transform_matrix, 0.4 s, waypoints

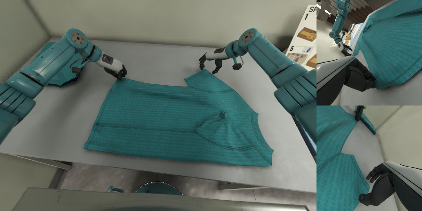R 708 -224 37, 14 -5 -99, 52 85 3, 47, tips 15 16 124, 21 78 125, 4 78 126. L 618 215 45, 26 -2 -97, 6 100 0, 0, tips 12 -37 125, 21 -49 125, 3 -49 126. Base. Head 3 56. Camera 162 4 494, 56 3 -83, 5 -100 0
right matrix: -0.841 0.521 0.143 0.708 0.520 0.853 -0.053 -0.224 -0.150 0.030 -0.988 0.037; gripper: 0.047; thumb: 0.015 0.016 0.124; index: 0.021 0.078 0.125; middle: 0.004 0.078 0.126
left matrix: -0.963 0.064 0.261 0.618 0.062 0.998 -0.017 0.215 -0.262 -0.001 -0.965 0.045; gripper: 0.000; thumb: 0.012 -0.037 0.125; index: 0.021 -0.049 0.125; middle: 0.003 -0.049 0.126
base: 0.000 0.000 0.000
head: 0.055 0.978

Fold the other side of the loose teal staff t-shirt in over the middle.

right matrix: -0.844 0.514 0.153 0.707 0.512 0.857 -0.051 -0.224 -0.157 0.036 -0.987 0.021; gripper: 0.046; index: 0.022 0.078 0.126; middle: 0.004 0.078 0.125
left matrix: -0.959 0.064 0.276 0.618 0.062 0.998 -0.016 0.215 -0.277 0.002 -0.961 0.045; thumb: 0.020 -0.077 0.104; index: 0.018 -0.025 0.112; middle: 0.005 -0.036 0.118
head: 0.057 0.977
